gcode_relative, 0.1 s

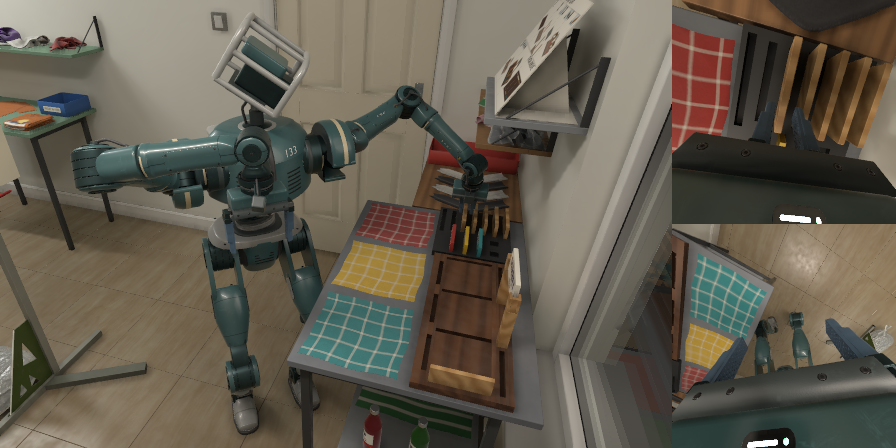R 403 -105 1101, 0 0 -100, 0 -100 0, 110. L 120 697 852, -25 23 -94, 65 76 1, 25. Base. Camera 1184 -295 1629, -77 36 -52, 41 91 2

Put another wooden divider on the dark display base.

T2 G91 G1 X-1.6 Y1.8 Z-2.0
